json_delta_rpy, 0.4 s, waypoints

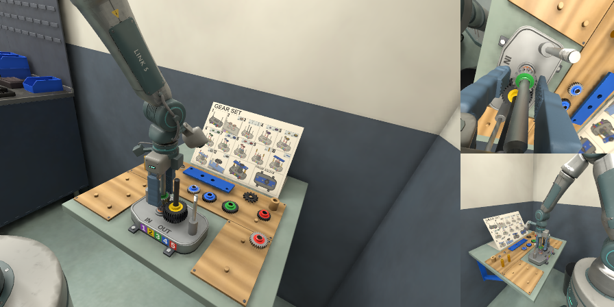R 396 -220 91, 8 -1 -100, 97 -21 8, 48. Base. Camera -104 -390 503, 89 0 -45, 8 -98 16

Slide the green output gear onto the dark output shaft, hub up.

{"arm": {"position": {"x": 3.3, "y": -6.1, "z": 99.7}, "rotation": {"roll": -0.1, "pitch": -0.1, "yaw": 0.0}}}
